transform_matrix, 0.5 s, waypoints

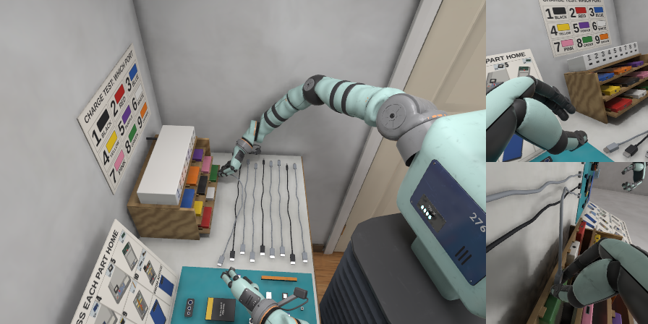R 435 -541 48, 78 -12 -62, 22 97 8, 0, tips 14 31 104, 14 48 105, 6 38 53. L 449 -99 142, 3 -72 -69, -78 42 -47, 26, tips 13 -20 104, 18 -58 105, 4 -58 105. Base. Camera 505 225 875, -14 -69 -71, -98 19 0
right matrix: -0.592 0.218 0.776 0.435 0.201 0.972 -0.120 -0.541 -0.780 0.085 -0.620 0.048; gripper: 0.000; thumb: 0.014 0.031 0.104; index: 0.014 0.048 0.105; middle: 0.006 0.038 0.053
left matrix: -0.630 -0.776 0.025 0.449 -0.550 0.423 -0.720 -0.099 0.548 -0.468 -0.693 0.142; gripper: 0.026; thumb: 0.013 -0.020 0.104; index: 0.018 -0.058 0.105; middle: 0.004 -0.058 0.105
base: 0.000 0.000 0.000

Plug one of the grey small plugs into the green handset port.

right matrix: -0.593 0.217 0.775 0.438 0.200 0.973 -0.120 -0.541 -0.780 0.084 -0.620 0.048; thumb: 0.014 0.045 0.099; index: 0.016 0.033 0.099
left matrix: -0.630 -0.776 0.025 0.450 -0.550 0.423 -0.720 -0.099 0.548 -0.467 -0.694 0.142; index: 0.018 -0.059 0.105
